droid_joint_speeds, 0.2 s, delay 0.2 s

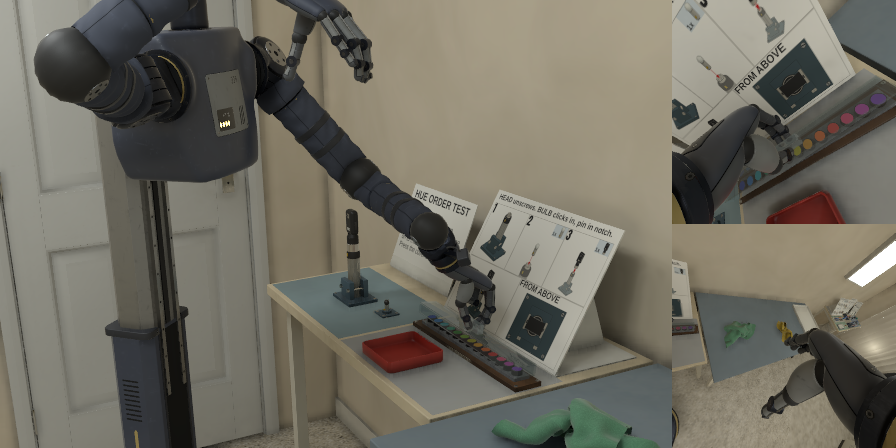R joints 115 67 -72 118 -91 98 -130, 449 -285 604, 0 0 -100, 100 0 0, 96, tips 15 -12 123, 21 106 124, 4 106 125, -13 107 122, -28 104 102. L joints 34 21 -59 80 6 -86 94, 546 172 64, -6 -4 -100, -70 -71 7, 8, tips 16 -37 123, 23 -60 125, 5 -59 124, -10 -43 56, -22 -42 51. Torso joints 921. Base. Camera 944 -1421 705, -38 89 -25, 92 39 -4

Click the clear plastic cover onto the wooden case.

[0.00, -0.01, 0.00, -0.01, 0.00, 0.00, 0.00, 0.00, 0.000, 0.000, 0.000, 0.000, 0.000, 0.000, 0.000, 0.000, 0.000, 0.000, 0.000, 0.000, 0.000, 0.000, 0.000, -0.01, 0.00, 0.02, -0.02, 0.03, 0.04, -0.02, 1.00, 0.000, 0.000, 0.000, 0.000, 0.000, 0.000, 0.000, 0.000, 0.000, 0.000, 0.000, 0.000, 0.000, 0.000, 0.000, 0.000, 0.000, 0.000, 0.00]
